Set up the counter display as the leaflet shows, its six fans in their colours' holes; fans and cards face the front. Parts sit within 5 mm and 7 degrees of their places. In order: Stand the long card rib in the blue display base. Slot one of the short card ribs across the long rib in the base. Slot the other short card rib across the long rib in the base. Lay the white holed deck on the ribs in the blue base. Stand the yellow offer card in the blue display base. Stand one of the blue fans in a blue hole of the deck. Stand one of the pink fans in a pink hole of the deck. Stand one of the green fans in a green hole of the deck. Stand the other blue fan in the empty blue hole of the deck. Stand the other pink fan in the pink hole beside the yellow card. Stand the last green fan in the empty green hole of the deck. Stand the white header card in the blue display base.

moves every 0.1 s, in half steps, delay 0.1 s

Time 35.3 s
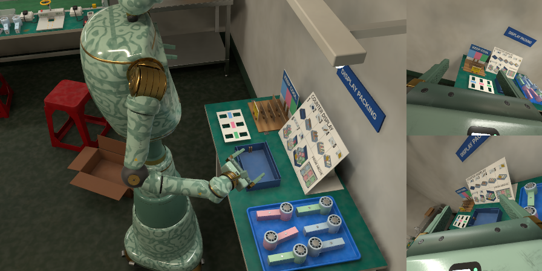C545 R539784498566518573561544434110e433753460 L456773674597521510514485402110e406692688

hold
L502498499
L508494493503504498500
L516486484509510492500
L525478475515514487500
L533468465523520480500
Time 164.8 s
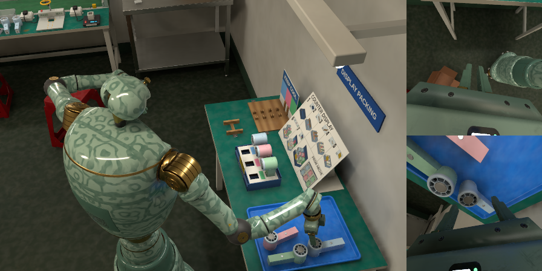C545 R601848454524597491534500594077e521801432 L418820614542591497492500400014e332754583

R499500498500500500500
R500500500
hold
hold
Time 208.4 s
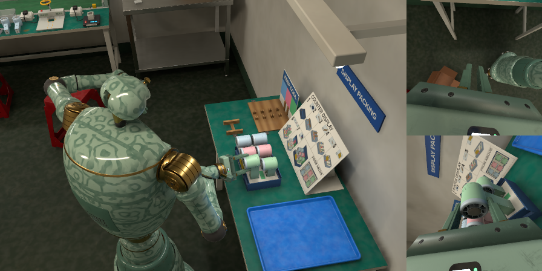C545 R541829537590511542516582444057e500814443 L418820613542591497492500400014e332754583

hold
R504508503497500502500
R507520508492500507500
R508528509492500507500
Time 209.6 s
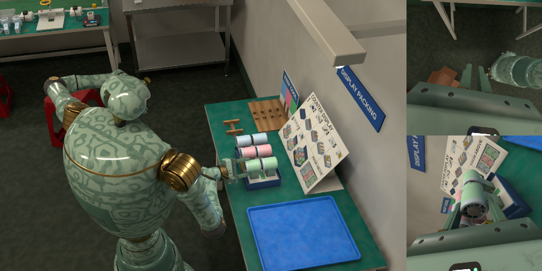C545 R543840540589520541510578439057e499815446 L418820613542591497492500400014e332754583

hold
hold
hold
hold
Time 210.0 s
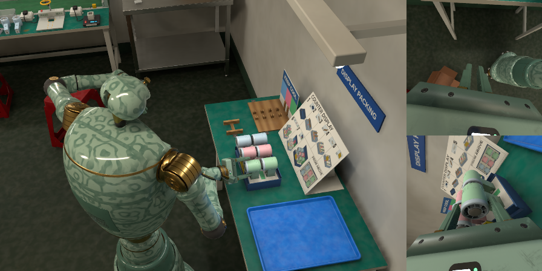C545 R543840539589520541511578438067e499815446 L418820613542591497492500400014e332754583

hold
R478494489e495502491
R456486479501500502500e484504479
R445482471500500504500e474504471
R446482469499500507500
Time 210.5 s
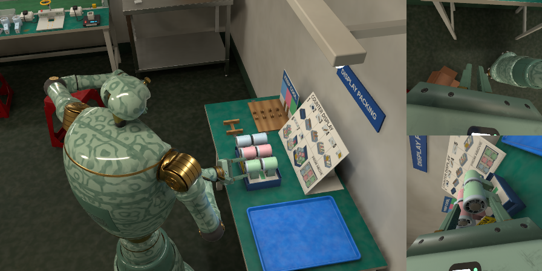C545 R537838536589521541510578438067e498815444 L418820613542591497492500400014e332754583

R470486471499500519500
R498492476498498529500
R511496478497498531500
R512494477498498533500
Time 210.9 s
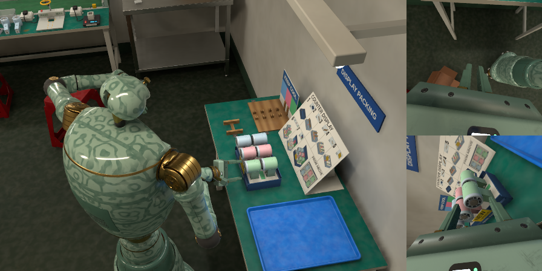C545 R532835530584536541498578437067e494815436 L418820613542591497492500400014e332754583

R512494477498498533500
R511492478498498533500
R511494478496498534500
R511494478496498534500
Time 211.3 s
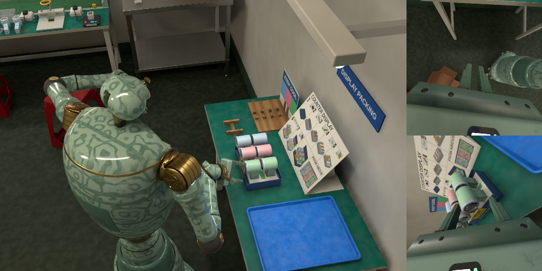C545 R534834525571557542479574436067e496813431 L418820613542591497492500400014e332754583

R508492477496498534500
R508492477496498534500
R508492477496498534500
R508492477498498533500e520494498
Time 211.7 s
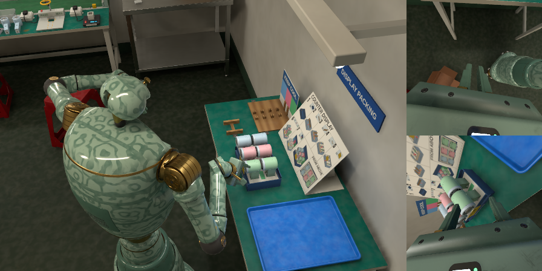C545 R537832520553574541462564433067e498812429 L418820613542591497492500400014e332754583

R506492478498500533500e522492499
R506492478496498534500e522492502
R506492478497498531500
R505492481498498529500
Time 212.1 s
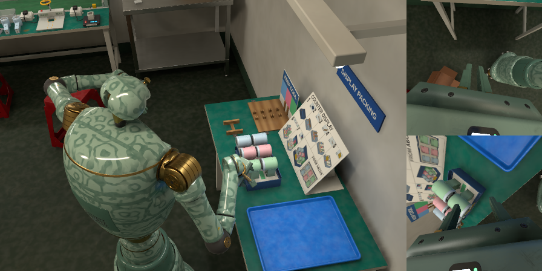C545 R538830515532586540448551432067e503810429 L418820613542591497492500400014e332754583

R504494486498498524500
R503494489498500517500
R501496493498500508500
R499498498499500503500
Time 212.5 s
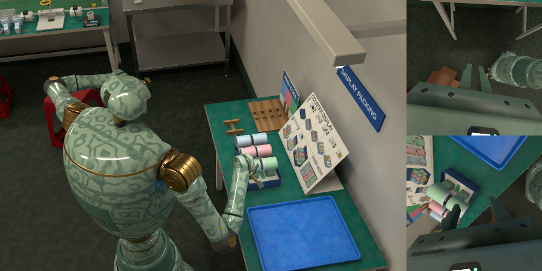C545 R539829512518590539441541431067e508808428 L418820613542591497492500400014e332754583

hold
R500500500
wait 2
B501501498
B503504493
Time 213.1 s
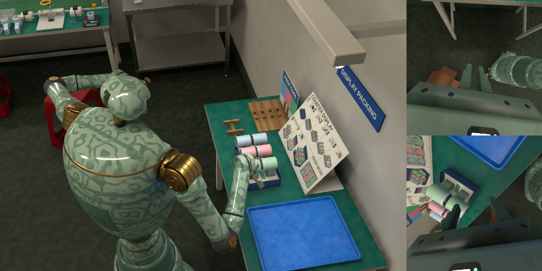C545 R539829512518591539440541431067e508808428 L418820613542591497492500400014e332754583

B506509486
B510514478
B513519471
B516523463
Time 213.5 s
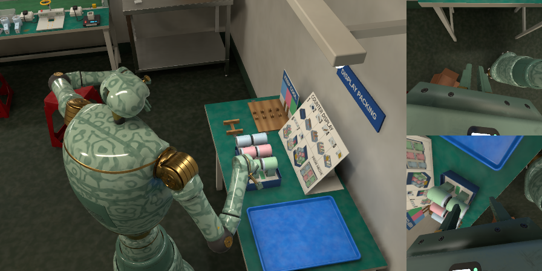C545 R539829511520591538437541434067e505808429 L424820619542591495487500401014e335754591

B519527457
B522530451
B525533445
B528537440
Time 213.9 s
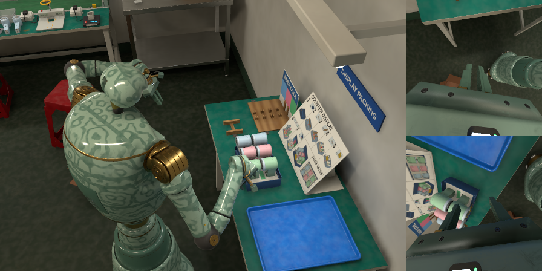C545 R538829508525591535428541444067e493808431 L439820631541591489473500404014e346754614

B530540435
B531541432
B533543429
B535545426
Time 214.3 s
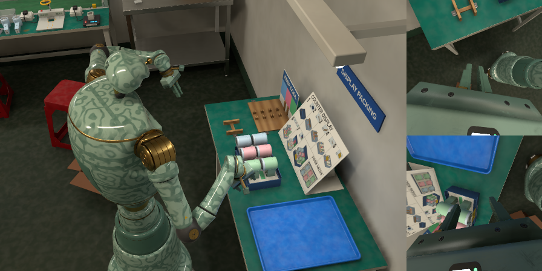C545 R536829505531591529418541460067e477808438 L464820645538591481454500411014e368754647

B535546425
B536547423
B535546424
B535545424
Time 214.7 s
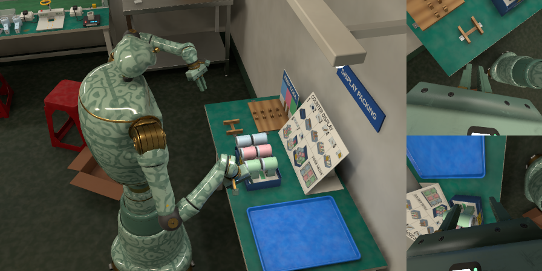C545 R532829502537591521411541480067e460808451 L495820655532591472435500424014e403754678

B535545426
B534544427
B532542430
B530540435
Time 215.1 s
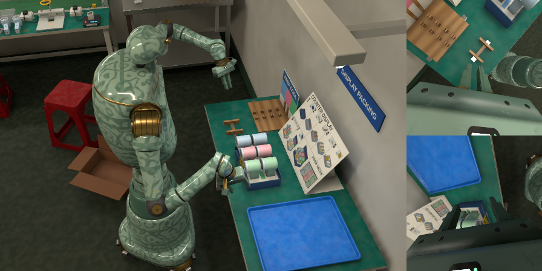C545 R529829499541591512409541501067e446808466 L528820657525591466419500441014e443754701

B528538440
B526534444
B524531448
B521528454
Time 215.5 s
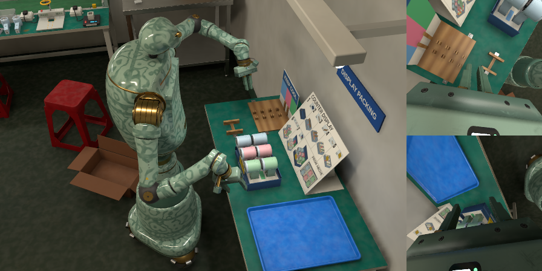C545 R526829498542591504410541517067e438808481 L553820653518591462410500457014e480754712

B517524461
B513520469
B511516476
B508511483
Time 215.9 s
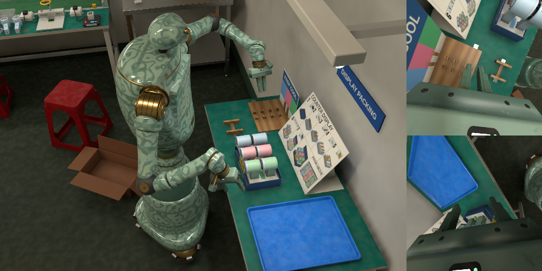C545 R523829498542591499413541527067e434808492 L569820649514591460405500468014e505754716

B504506490
hold
hold
hold
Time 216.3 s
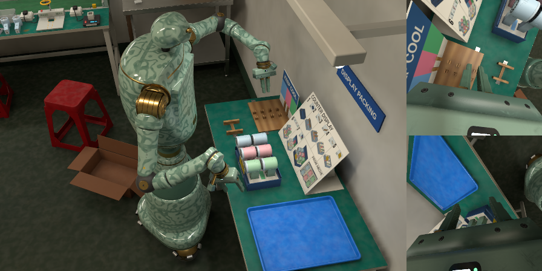C545 R523829497542591498414541530067e433808495 L572820647513591460405500470014e512754716

hold
hold
hold
hold
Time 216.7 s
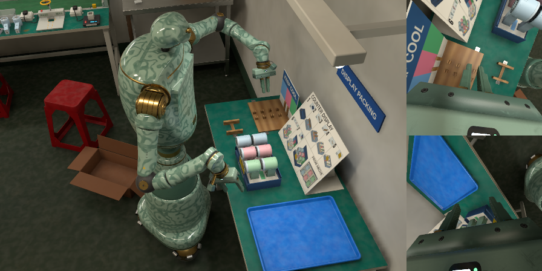C545 R523829497542591498414541530067e433808495 L572820647513591460405500470014e511754716

L520492512500502500503
L544484526500506500506
L563476538500510500500
L574470546500510500504
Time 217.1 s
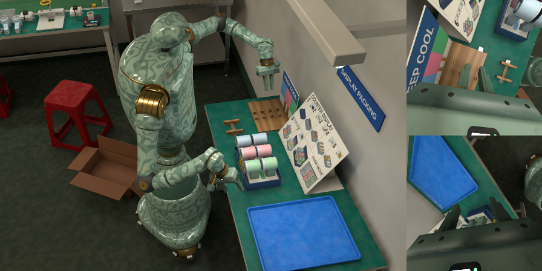C545 R523829497542591498414541530067e433808495 L578817651511591459404500473020e513754715

L579468547500510500500
L582472548502512499500
L577482544502510499500
L568494535502506499500
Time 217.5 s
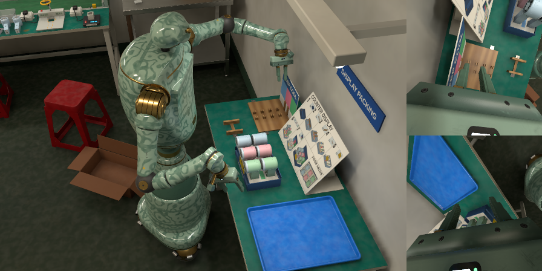C545 R523829497542591498414541530067e433808495 L596811662507591458402499482024e522753708

L554508522502504499500
L536518512502502499503
L519516505
hold
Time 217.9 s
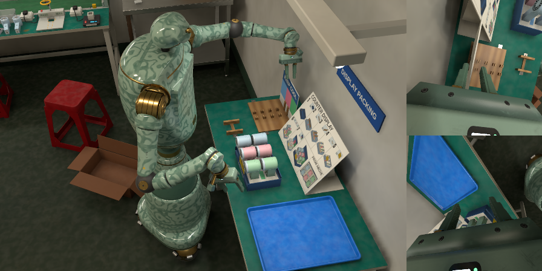C545 R523829497542591498414541530067e433808495 L607813666506591458401499484027e531754696

hold
hold
hold
L499520494500500500497
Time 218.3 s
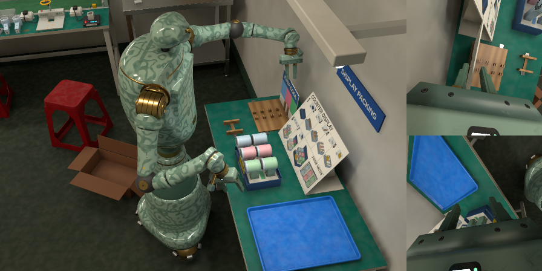C545 R523829497542591498414541530067e433808495 L607814666506591459401500484027e532754695

L500540488500500500487
L500544491
L501536497
L499522498
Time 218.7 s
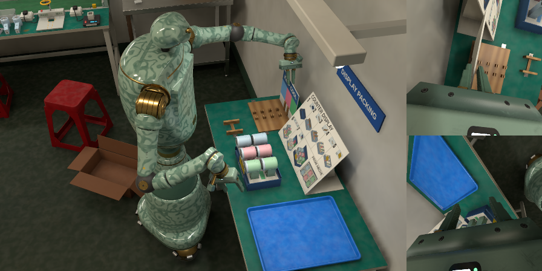C545 R523829497542591498414541530067e433808495 L607821664506591459401499484014e533757693

hold
hold
L498498501502500499486
hold
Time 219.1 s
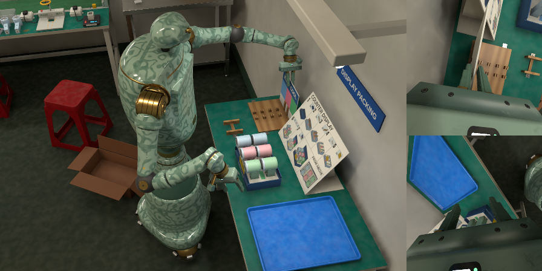C545 R523829497542591498414541530067e433808495 L607823664506591459401500484014e533759693

hold
L500500500
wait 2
L500472500
L500444500
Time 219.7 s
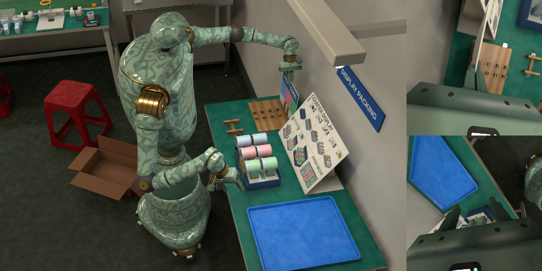C545 R523829497542591498414541530067e433808495 L607823664507591459401500484002e533758693

L499424498
L495418498
L470428496498500501500
L442448491
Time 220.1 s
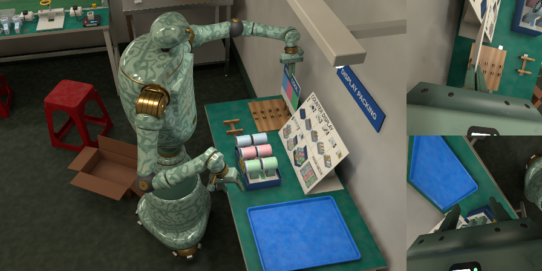C545 R523829497542591498414541530067e433808495 L607808664507591460401500484002e531751697

L416470485
L398488477
L395498469
L400500462
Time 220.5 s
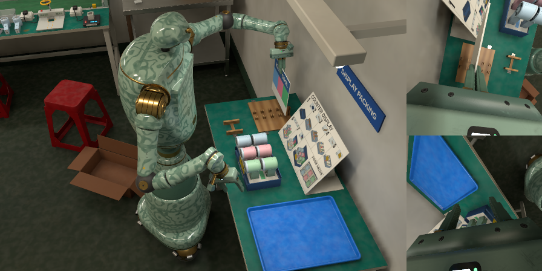C545 R523829497542591498414541530067e433808495 L590801661507591459401501484002e519749711

L417502439
L441502416
L473502398
L496502392
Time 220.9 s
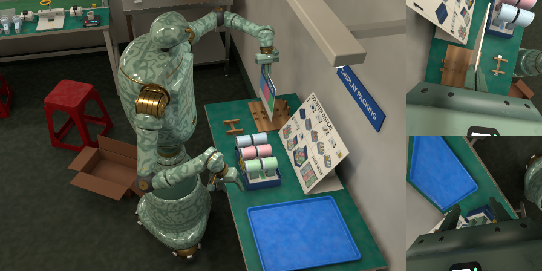C545 R523829498542591498414541530067e433808495 L572801648507591459401500484002e512749716

L507500390500500500500
L508500392
L508500392e558508433
L508500392
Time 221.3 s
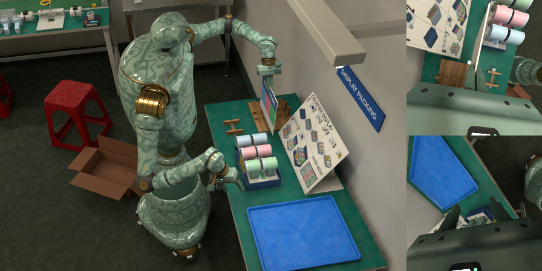C545 R523829497542591498414541530067e433808495 L573801624506591459401500484002e525753704

L509500394
L511502393500498500500
L509502394
L506500393
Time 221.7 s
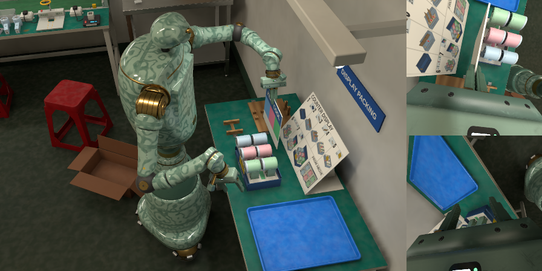C545 R523829497542591498414541530067e433808495 L575802600506591460401499483002e537754686

L507500399
L505502407
L499504425
L493506442
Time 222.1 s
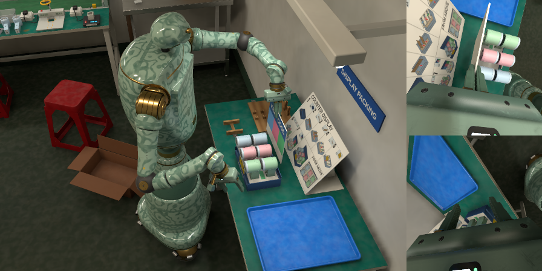C545 R523829497542591498414541530067e433808495 L576802577506591460401500483002e544755666

L489508451497500499500
L487508461
L492504477
hold
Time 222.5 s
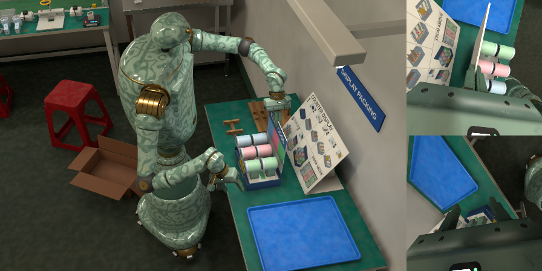C545 R523829497542591498414541530067e433808495 L574804565507591459401500483002e545756656

hold
hold
hold
hold
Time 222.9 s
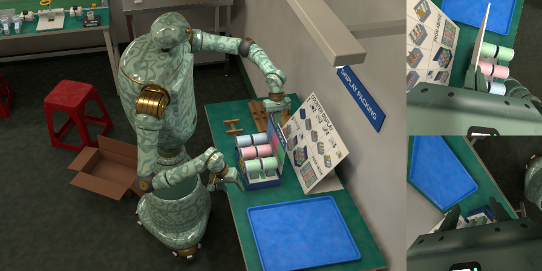C545 R523829497542591498414541530067e433808495 L574804565507591459401500483002e545756655

L495506496506500499500
L491514492511500499500
L493518492
L498518497503500501500
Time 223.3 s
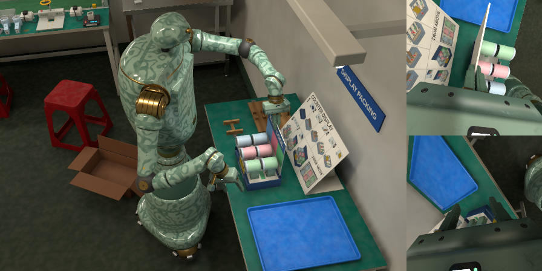C545 R523829497542591498414541530067e433808495 L573806563507593463401501483002e545755653

L500510500
hold
L498500501
hold
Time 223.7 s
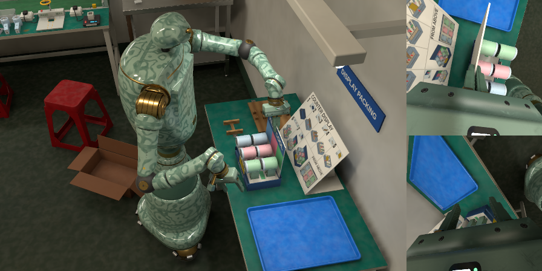C545 R523829497542591498414541530067e433808495 L573808563507593464401501483002e545756652

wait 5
L501498502
L504500503
L506502503
L508502502
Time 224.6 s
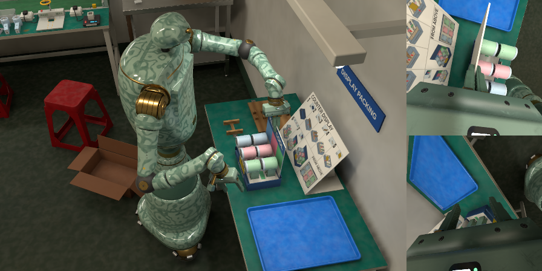C545 R523829497542591498414541530067e433808495 L573809564507593464401501483002e545756652

L505502502
L500506500
L500510500501500497500
L500510500
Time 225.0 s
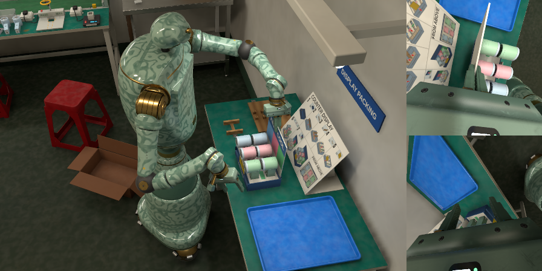C545 R523829497542591498414541530067e433808495 L574810564507593464401500483002e544757652

L501506497
L502502495
L501500493
L501500493
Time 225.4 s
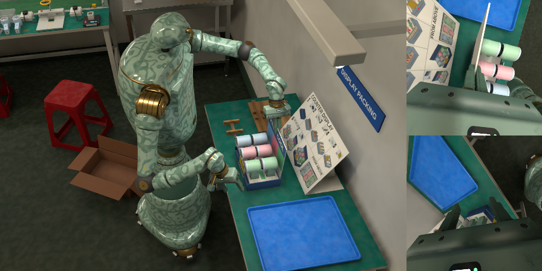C545 R523829497542591498414541530067e433808495 L574811563507593464401501483002e544758651

L500500496499500498500
L499500503496500497500
L499502507495500498500
L499504507495500498500
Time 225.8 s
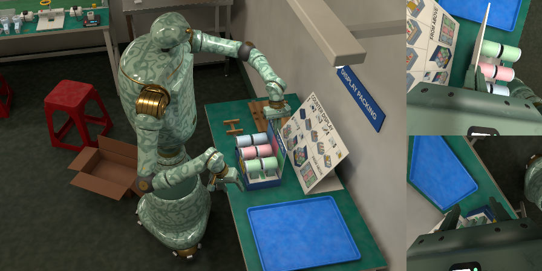C545 R523829497542591498414541530067e433808495 L574812562507593464401501483002e544758651

L497506506496500497500
L497506506496500497500
L500506504
L501502502
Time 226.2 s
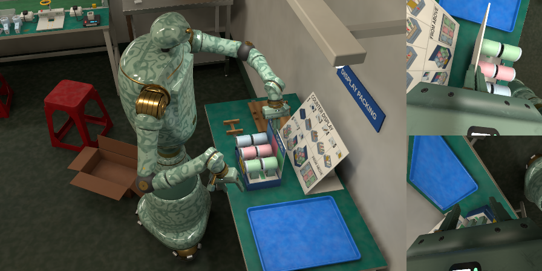C545 R523829497542591498414541530067e433808495 L574813564508591460401501483002e544760654

hold
hold
L499514503
L499528503
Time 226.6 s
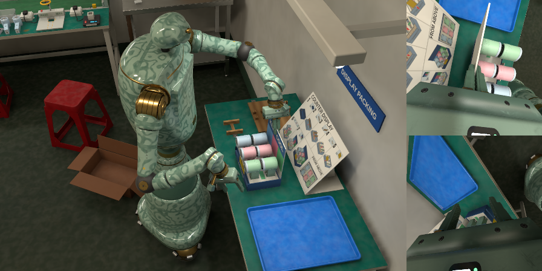C545 R523829497542591498414541530067e433808495 L574814564508591460401501483002e544760654

L501534502
L500534500
L500532500
L500530500
